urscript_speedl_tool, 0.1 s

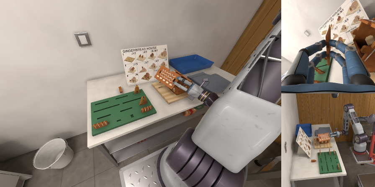R 233 351 479, -64 -4 77, 58 63 52, 3, tips 18 -10 146, 18 9 146, -18 9 146, -18 -9 147. Base. Camera 531, 0 69 72, 100 0 0

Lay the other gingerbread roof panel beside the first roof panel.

speedl(in_tool([0.037, 0.143, -0.051, -0.32, 0.30, 0.20]), a=5)
rq_move(255)
set_thumb([0.000, 0.000, 0.000])
set_index([0.000, 0.000, 0.000])
set_middle([0.000, 0.000, 0.000])
set_ring([0.000, 0.000, 0.000])
set_base([0.000, 0.000, 0.00])
